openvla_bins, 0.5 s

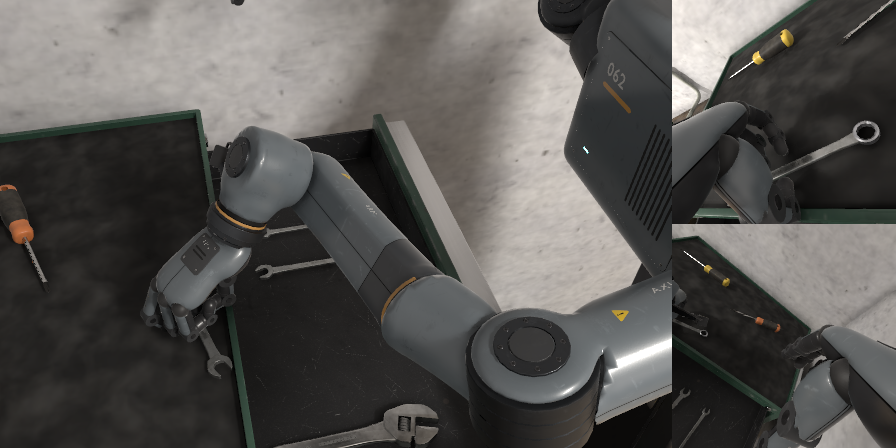R -63 -290 840, -1 71 70, -97 16 -17, 96, tips 17 -13 122, 29 106 124, 6 107 125, -18 107 121. L -166 114 823, 0 71 70, 78 -44 45, 12, tips 17 -26 107, 26 -67 109, 6 -44 75, -13 -40 67. Camera 772, 1 -71 -70

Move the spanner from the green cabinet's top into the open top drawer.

128 128 128 128 128 128 255 128 128 128 128 128 128 128 128 128 128 128 128 128 126 126 129 126 128 7 128 125 128 128 133 128 128 128 128 128 128 128
